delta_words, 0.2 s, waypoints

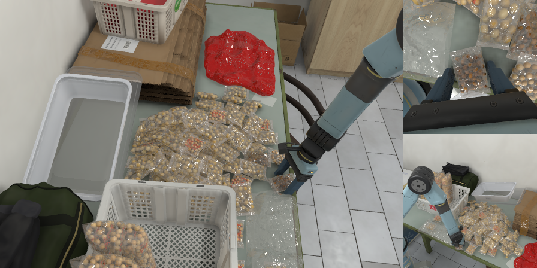R 311 918 669, -33 94 -9, -25 0 97, 66. Camera 936, 4 73 68, 100 -5 0

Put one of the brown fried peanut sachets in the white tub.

R close 40
